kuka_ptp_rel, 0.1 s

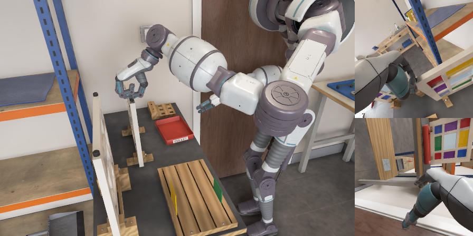R joints -39 6 -5 134 -28 -38 -25, 298 -269 -21, 37 -63 -69, 86 52 -1, 119, tips 21 -14 152, 30 130 154, 6 130 154. L joints 70 49 -58 110 43 -85 59, 716 220 322, 5 0 -100, -99 -13 -5, 0, tips 24 -49 132, 28 -63 133, 9 -54 86. Torso joints 568. Base. Camera 643 1110 774, -9 -85 -53, -99 13 -4

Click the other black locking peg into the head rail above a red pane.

L: PTP_REL {A1 -0.31, A2 0.01, A3 -0.07, A4 -0.08, A5 -0.26, A6 0.30, A7 0.03}
L: GRIP(0.3)
L: SET_middle({middle_x 0.0, middle_y 0.0, middle_z -1.0})
